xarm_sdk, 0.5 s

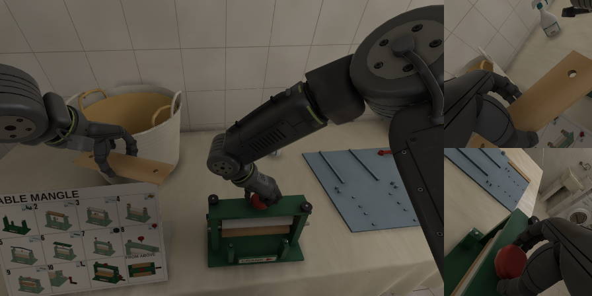R 453 -132 219, 0 0 -100, -4 -100 0, 45, tips 13 10 105, 20 68 105, 5 67 106, -9 36 47, -18 35 42. L 450 180 382, -1 -1 -100, -93 36 0, 47, tips 13 -10 104, 20 -70 105, 5 -70 105, -8 -36 47, -18 -35 43. Base. Camera 139 -6 664, 77 -6 -63, -7 -100 0
right.set_servo_cartesian([452.8, -132.5, 219.4, -179.9, 0.2, -2.2])
right.set_gripper_position(473)
right.move_thumb(13.1, 10.2, 104.6)
right.move_index(20.3, 67.8, 105.3)
right.move_middle(4.8, 67.5, 105.6)
right.move_ring(-8.7, 36.4, 46.9)
right.move_little(-18.4, 35.3, 42.4)
left.set_servo_cartesian([450.2, 180.1, 382.3, 179.7, -0.6, -111.2])
left.set_gripper_position(495)
left.move_thumb(12.8, -10.5, 104.4)
left.move_index(19.7, -70.0, 105.2)
left.move_middle(5.2, -70.0, 105.4)
left.move_ring(-8.1, -35.7, 47.2)
left.move_little(-18.3, -35.2, 42.6)
base.move(0.0, 0.0, 0.0)

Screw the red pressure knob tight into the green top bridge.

right.set_servo_cartesian([453.6, -131.7, 220.2, -179.8, 0.2, 36.9])
right.set_gripper_position(597)
right.move_thumb(13.2, 4.3, 104.6)
right.move_index(20.4, 74.3, 105.3)
right.move_middle(4.7, 74.2, 105.7)
right.move_ring(-8.8, 36.5, 48.4)
right.move_little(-18.0, 35.3, 42.3)
left.set_servo_cartesian([450.3, 181.0, 382.4, 179.8, -0.6, -111.2])
left.set_gripper_position(338)
left.move_thumb(13.6, -29.4, 101.4)
left.move_index(18.9, -61.1, 104.3)
left.move_middle(5.4, -61.0, 103.3)
left.move_ring(-8.2, -35.0, 47.0)
left.move_little(-18.1, -35.2, 42.5)
base.move(0.0, -0.1, 0.0)
